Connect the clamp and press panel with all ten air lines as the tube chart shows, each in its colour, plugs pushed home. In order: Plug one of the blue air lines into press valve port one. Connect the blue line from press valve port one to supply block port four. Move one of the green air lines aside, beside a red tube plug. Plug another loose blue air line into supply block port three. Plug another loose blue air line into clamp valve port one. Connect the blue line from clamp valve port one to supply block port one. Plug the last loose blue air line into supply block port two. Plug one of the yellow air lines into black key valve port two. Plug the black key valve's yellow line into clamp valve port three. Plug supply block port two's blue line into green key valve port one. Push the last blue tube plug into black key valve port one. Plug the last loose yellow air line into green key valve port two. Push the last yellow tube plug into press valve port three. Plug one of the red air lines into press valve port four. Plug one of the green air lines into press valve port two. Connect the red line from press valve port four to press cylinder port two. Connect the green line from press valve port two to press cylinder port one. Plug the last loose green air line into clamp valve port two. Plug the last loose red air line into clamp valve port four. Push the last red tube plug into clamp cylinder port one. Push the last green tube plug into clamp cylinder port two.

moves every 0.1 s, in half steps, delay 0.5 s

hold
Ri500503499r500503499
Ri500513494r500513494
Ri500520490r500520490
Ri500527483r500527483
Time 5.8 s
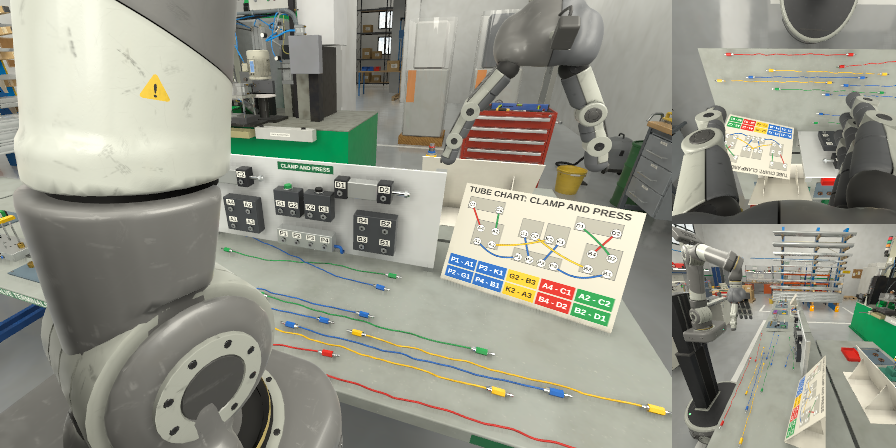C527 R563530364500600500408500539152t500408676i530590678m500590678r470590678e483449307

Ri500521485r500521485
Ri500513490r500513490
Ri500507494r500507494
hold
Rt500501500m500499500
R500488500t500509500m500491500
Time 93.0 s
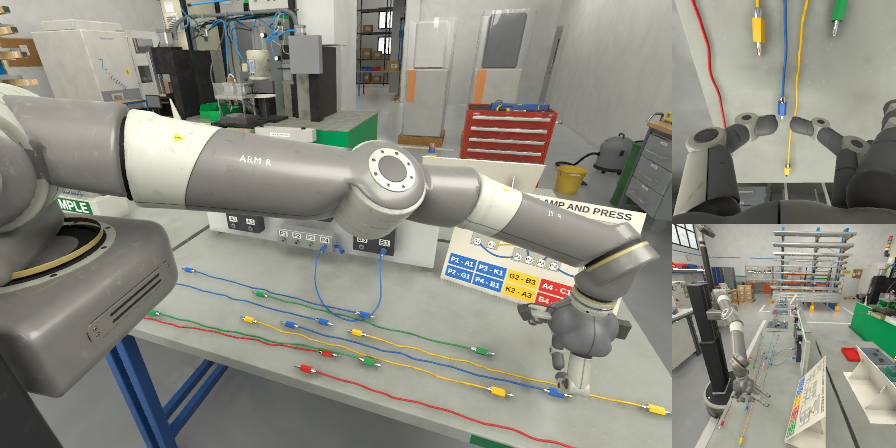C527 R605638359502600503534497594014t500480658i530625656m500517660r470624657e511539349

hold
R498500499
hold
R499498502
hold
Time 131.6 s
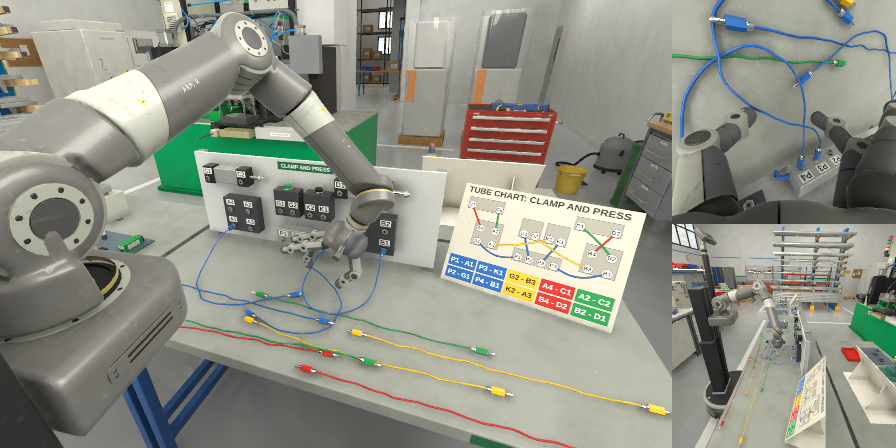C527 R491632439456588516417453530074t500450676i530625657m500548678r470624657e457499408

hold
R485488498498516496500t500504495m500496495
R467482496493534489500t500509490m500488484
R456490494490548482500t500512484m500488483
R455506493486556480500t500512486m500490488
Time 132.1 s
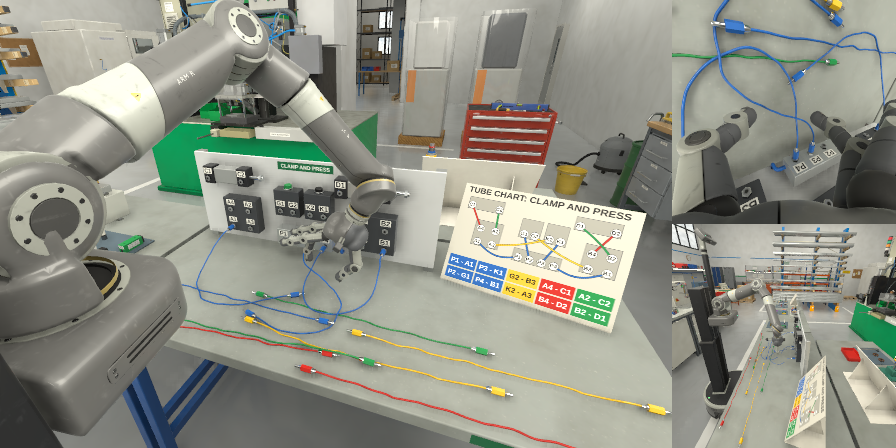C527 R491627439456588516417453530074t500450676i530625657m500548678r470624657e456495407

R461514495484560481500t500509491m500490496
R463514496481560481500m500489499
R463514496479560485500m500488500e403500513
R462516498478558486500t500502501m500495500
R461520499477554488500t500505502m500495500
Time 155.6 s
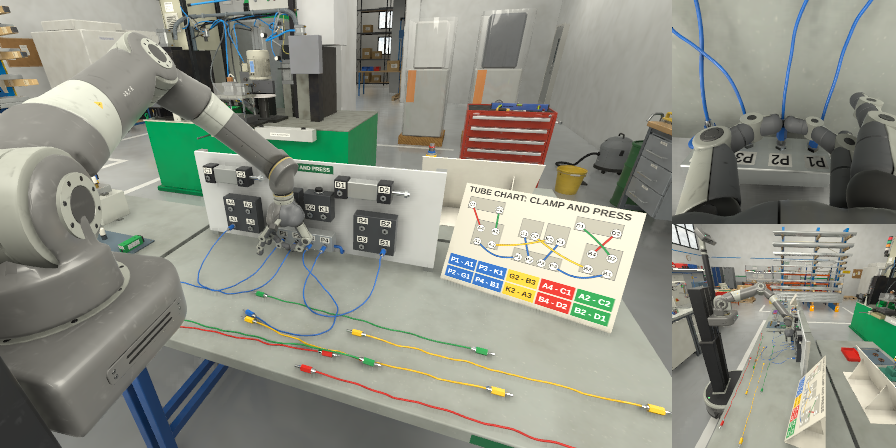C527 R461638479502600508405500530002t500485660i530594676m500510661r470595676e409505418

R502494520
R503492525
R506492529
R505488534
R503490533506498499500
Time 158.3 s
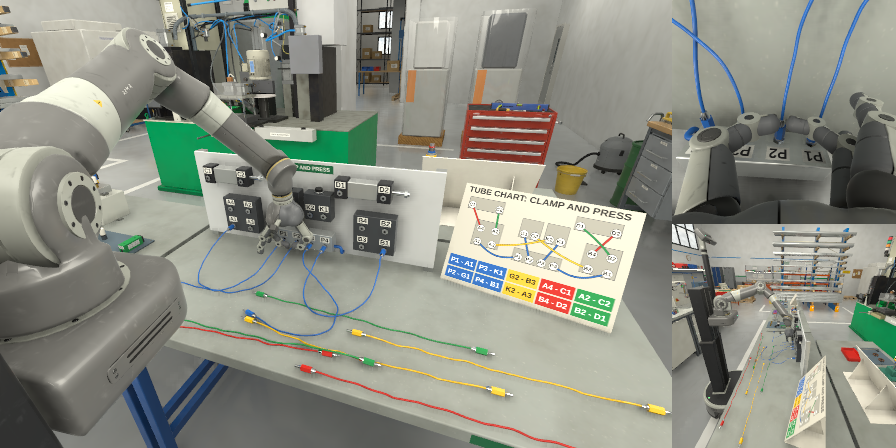C527 R461638482504599514404500528009t500482659i530595676m500514662r470595676e409503418

R499476494r500506495
R495466478
R490464454i500502498
R504470437500502500500i500501499r500504497
R530476424497506501500
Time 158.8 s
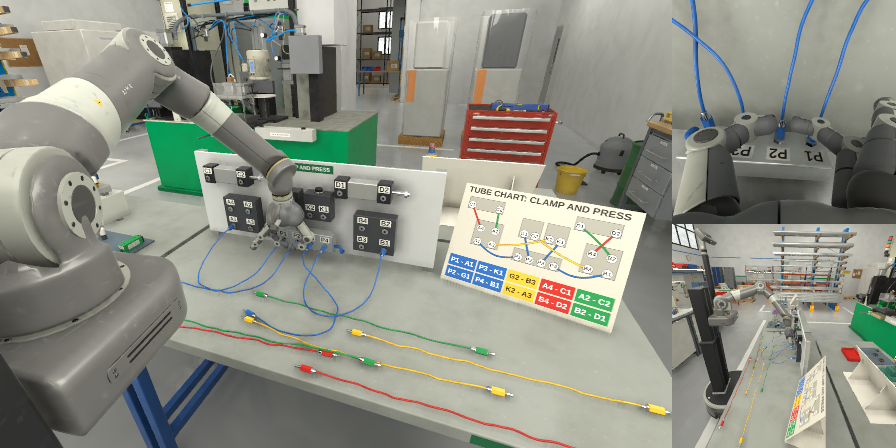C527 R461638482504599514404500528015t500480658i530618663m500518661r470618662e409503418

R553486417497514501500r500502498
R566494419497522501500
R571496422496528502500
R574498426496532502500
R575500427496536502500
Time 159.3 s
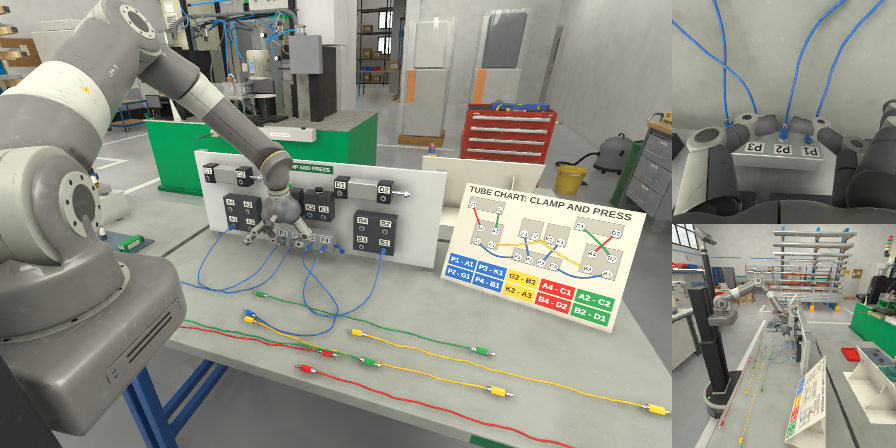C527 R461629470504599514404500529014t500480658i530624657m500518661r470623658e407493413

R577500428496538502500
R577500428498540503500
R577502428498542503500
R576504429498544503500
R578502430498544503500
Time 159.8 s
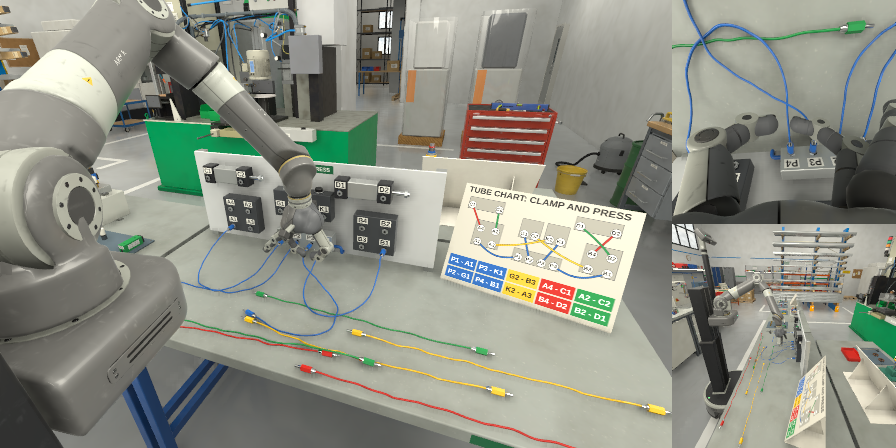C527 R480628449506599510414499552014t500480658i530624657m500518661r470624657e416486411

R578502430498544503500
R578502430498546503500
R579502429498546503500
R579504429498546503500
R580504431501544503500
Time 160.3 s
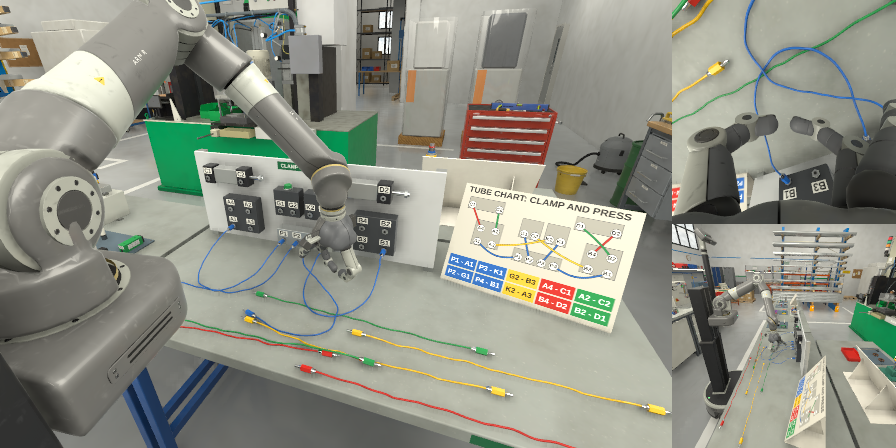C527 R501628428505600506442498581014t500480658i530624657m500518661r470624657e430487410

R580502431501542503500
R578502430501540503500
R578504430501538503500
R579504429501536503500
R579504429502532501500
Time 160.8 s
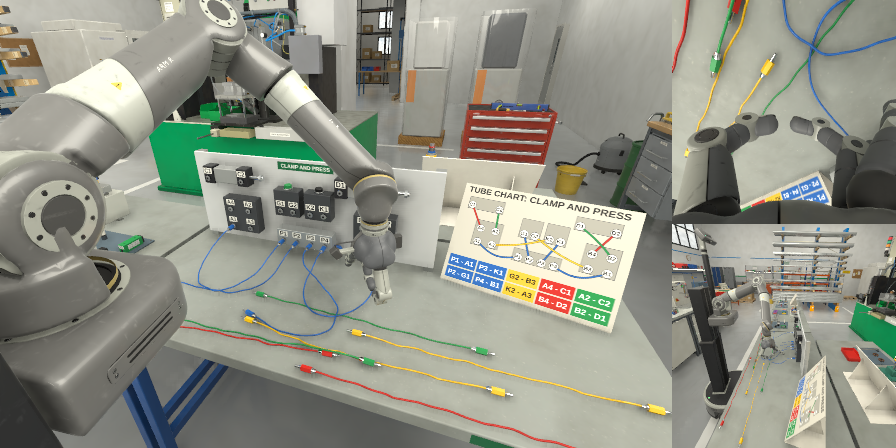C527 R523629409504600503482498598014t500480658i530624657m500518661r470624657e447492409

R578504430502528501500
R580504431502524501500
R578506430500518500500
R575506431500508500500
R572506436
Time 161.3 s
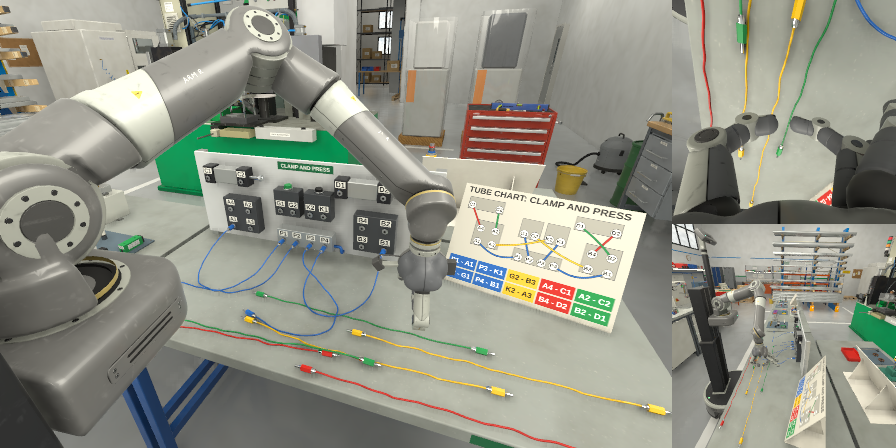C527 R545630389502600503519497598014t500480658i530624657m500518661r470624657e466498402

R563508443
R551514456
R535522470
R519520484
R506510494
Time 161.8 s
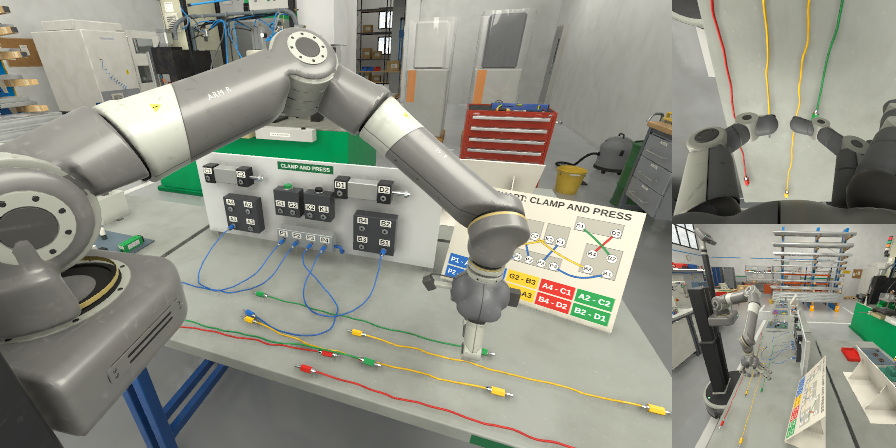C527 R566632370501600503535497594014t500480658i530624657m500518661r470624657e485506391

R501502498
hold
hold
hold
hold
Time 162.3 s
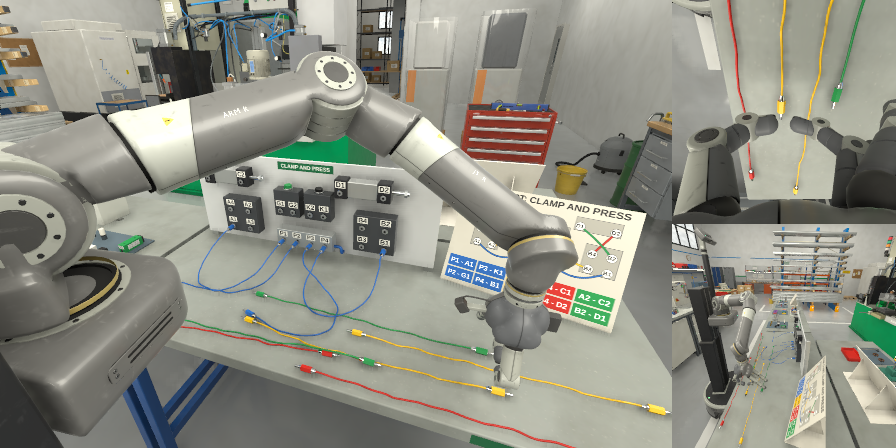C527 R577636361501600503534497594014t500480658i530624657m500518661r470624657e495514382

hold
R489522503
R482546506
R485558505
R493554503
R496544500
R498532499
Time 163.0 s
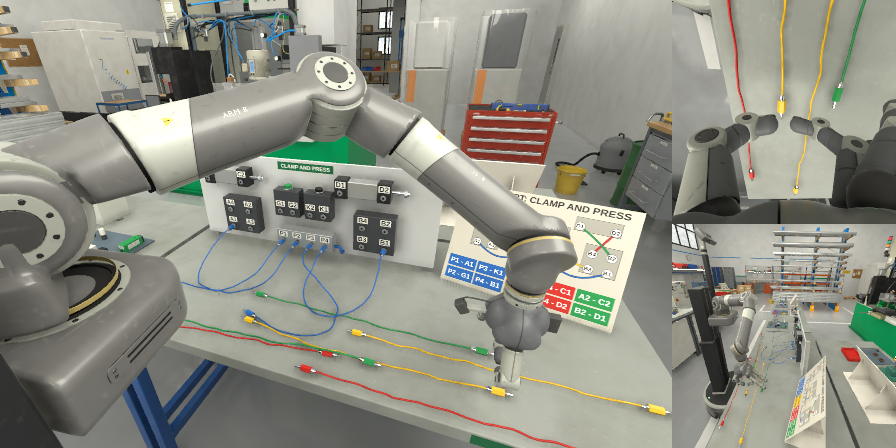C527 R577636361501600503534497594014t500480658i530624657m500518661r470624657e495514382

R500516500
R500506500
hold
R500500500
hold
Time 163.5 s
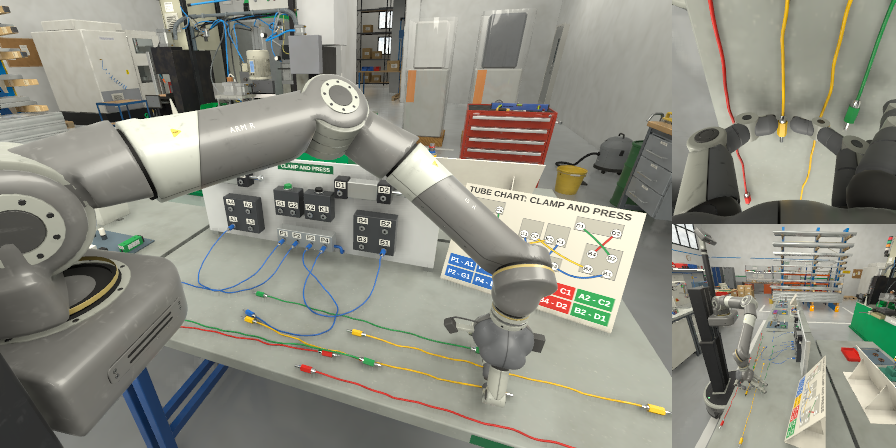C527 R573650362501600503534497594014t500480658i530624657m500518661r470624657e496522383

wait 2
Rt500505500m500494500
hold
Rt500505500m500494500
Rt500504499m500494499
Rt500501499m500497499
Rt500502498i500498502m500495497r500498502
R500496500i500495504r500495504
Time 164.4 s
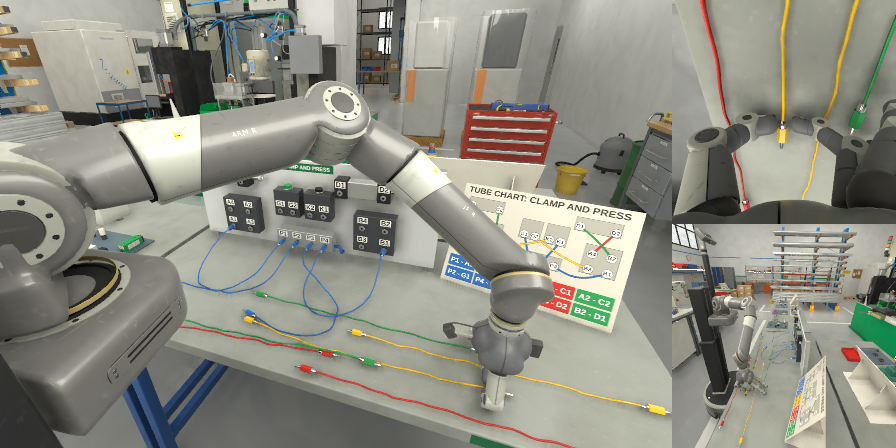C527 R574652362501600503534497594012t500481658i530624657m500517661r470624657e497524382

R500486500t500503498i500494505m500494497
R500472500i500494505m500494497r500496503
R499460502t500504498i500495504m500493496r500495504
R488448512500498500500i500495504m500492496r500494504
R469440528500496500500t500505497i500495503r500494504
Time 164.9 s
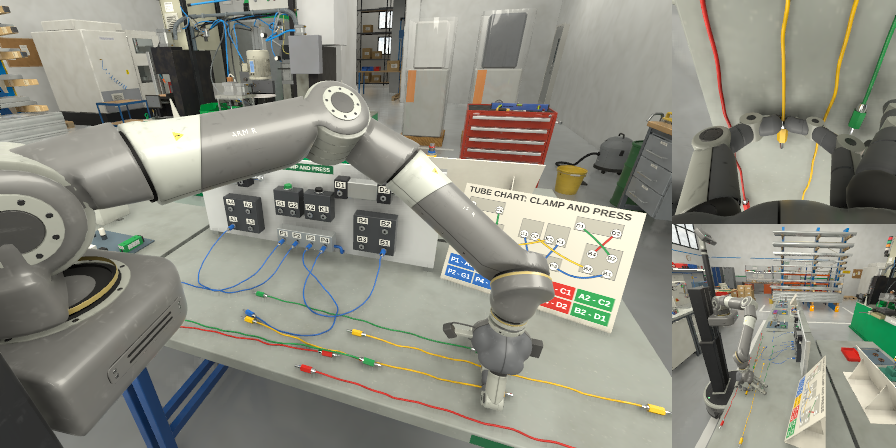C527 R574652362501600503534497594003t500485658i530624657m500511661r470624657e497524382

R451442545500490500500i500495503m500491495r500495503
R437454557499482502500t500506497i500495503m500490495r500495503
R428464564499474502500i500496503m500489494r500496503e441446539
R425468569499470502500t500507496r500497503
R424470571499466502500t500508496i500498502m500488493r500498502
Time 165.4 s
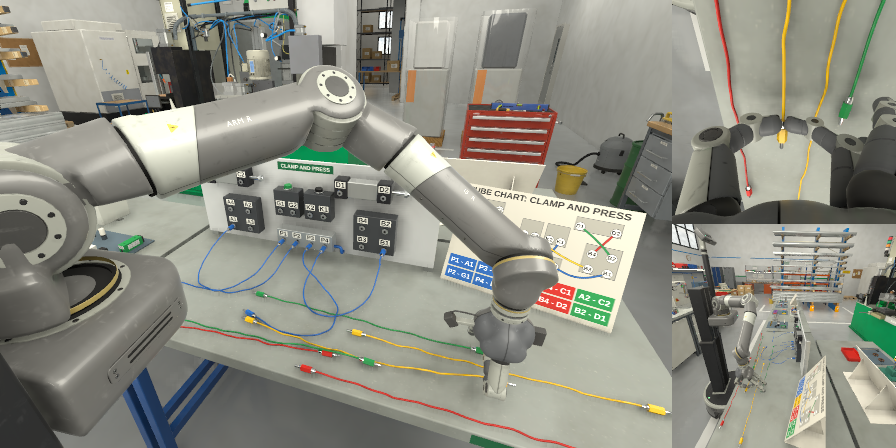C527 R573643362501600503534497594002t500485658i530616664m500510660r470616664e494517384

R425474569497462501500i500498501m500487492
R425476569497460501500t500509495i500498501m500486492r500498501
R425476569499458502500i500498501m500485491r500498501
R425476569499456502500
R425478569499454502500t500510494i500498501m500484490r500498501
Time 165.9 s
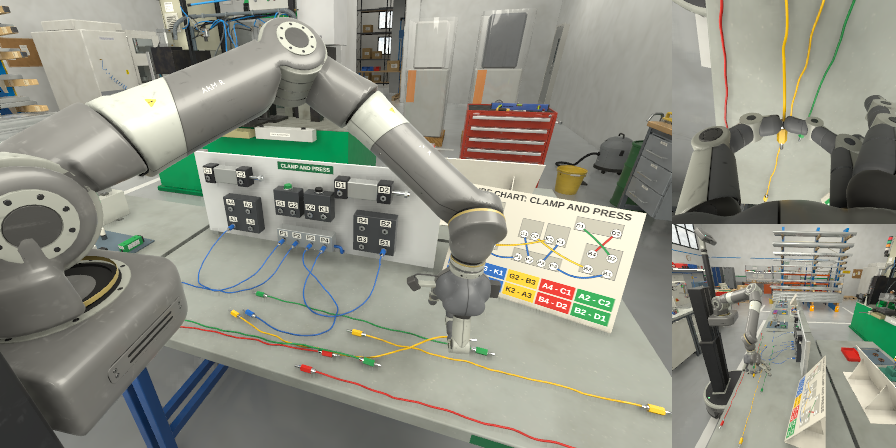C527 R556631378501600504515496599001t500485658i530609669m500510661r470609669e479501395

R424478571499454502500i500497502m500483489r500497501
R424478571500454500500
R424480571498454499500t500511493i500497502m500482488r500497501
R425480569497456501500
R424480571499456502500t500512493i500497501m500480487r500497502
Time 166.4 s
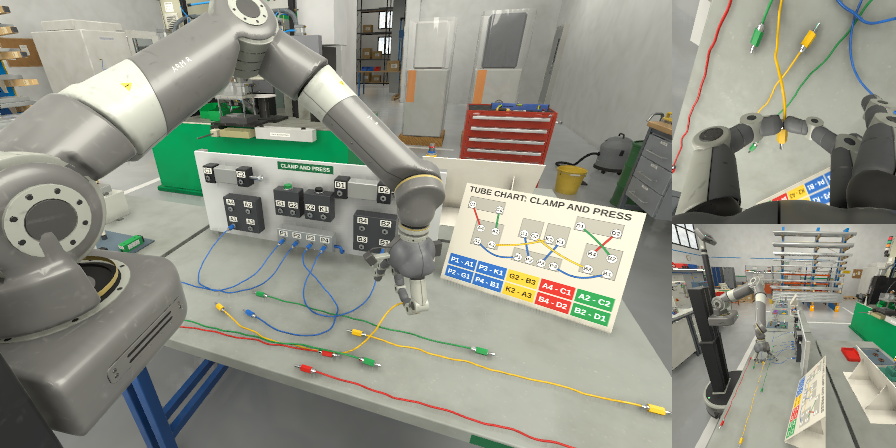C527 R535624398500600502476498597001t500486658i530606670m500510661r470606671e459491403

R424480571500458500500i500497501
R424480571500460500500t500513492i500497501m500479486r500497502
R426480572500462500500i500497501r500497502
R426482572500466500500i500497502m500478485r500497502
R427482573500470500500
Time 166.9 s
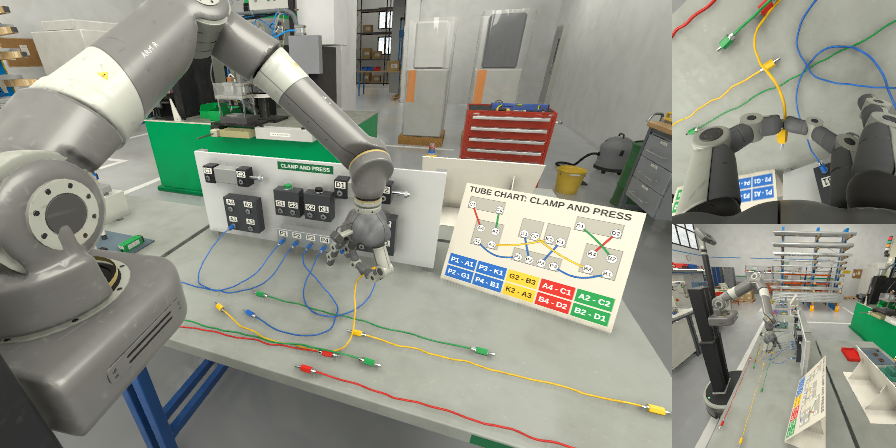C527 R516619415500600501440499580001t500486658i530603672m500510661r470602672e440484406

R426482574500474500500t500512492i500497502m500479486r500497501
R428484575500480500500t500509494i500495502m500484490r500496501
R433486574500488500500t500506496m500489493r500496501
R442490572i500498501r500498501
R456498567r500501500e487518511
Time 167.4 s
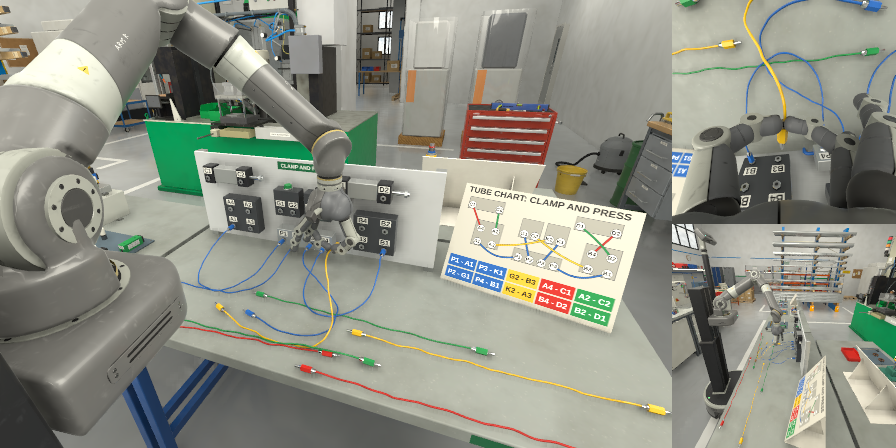C527 R493613437500600500412500548001t500486658i530598675m500510661r470598675e423480406

R477508561i500501499
R493514550
R504516535
R505510522
R504504509
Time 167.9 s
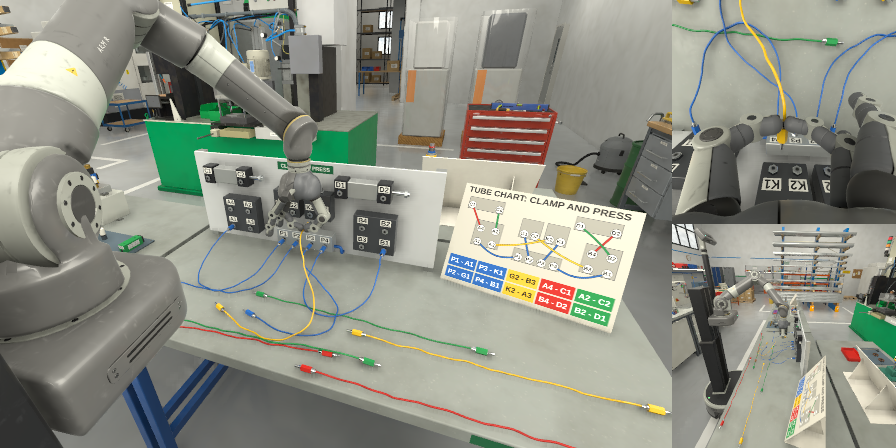C527 R474608458501600500406501534001t500486658i530593677m500510661r470593677e411481407

hold
R500500500
hold
hold
hold
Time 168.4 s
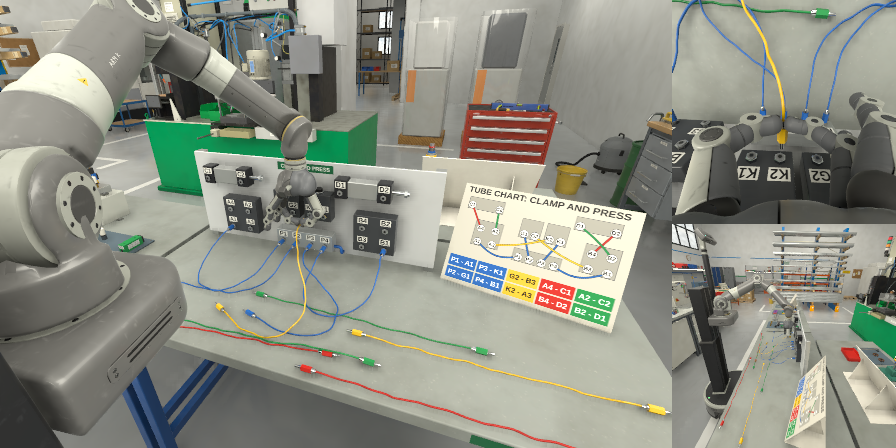C527 R471611469500600500406501534001t500486658i530594676m500510661r470594676e412488412

hold
R506498509503498499500
R511496516506496499500
R509498515
hold
R500504504
R501504506
R503502507
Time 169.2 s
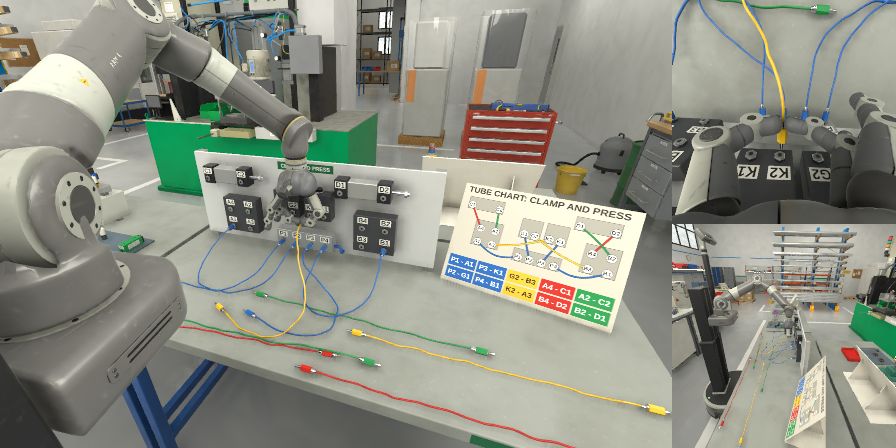C527 R472611471501600501406500533001t500486658i530594676m500510661r470594676e413488412

R503498507503500499500
R500496507508496498500
R499494509514494497500t500507496i500501500m500487492
R500494507509496496500t500508495m500485491
R500496507504498498500t500510494m500483489
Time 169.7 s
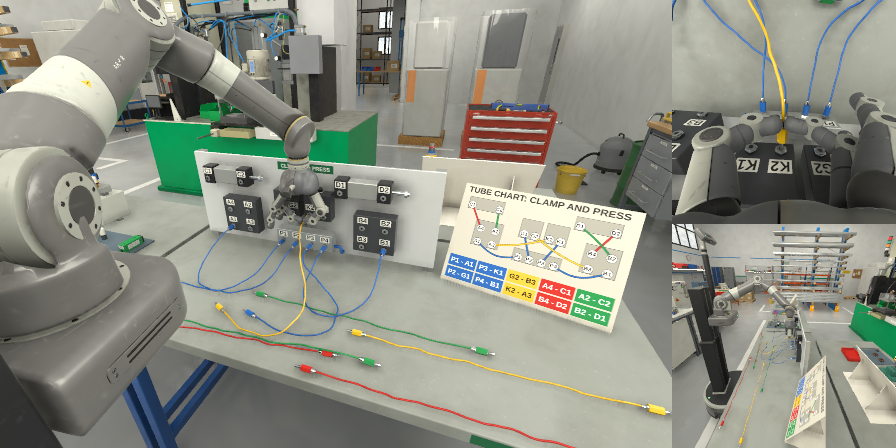C527 R473612473501600502405500532001t500486658i530594676m500510661r470594676e414490412

Rt500511493m500481488
Rt500513492m500479486
Rt500514491m500478484
hold
hold
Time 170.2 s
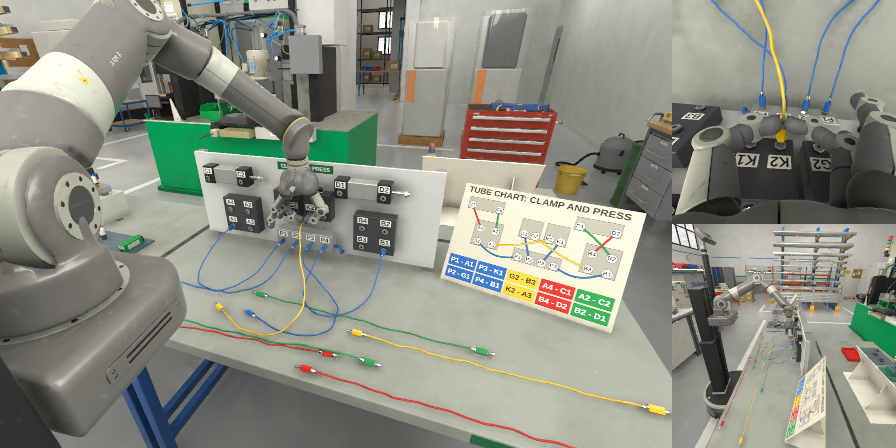C527 R474611474502600509405500530001t500485658i530595676m500510661r470594676e413487411

hold
R502498508503498499500
R503498514
R504496517506498499500
R505496519508496498500
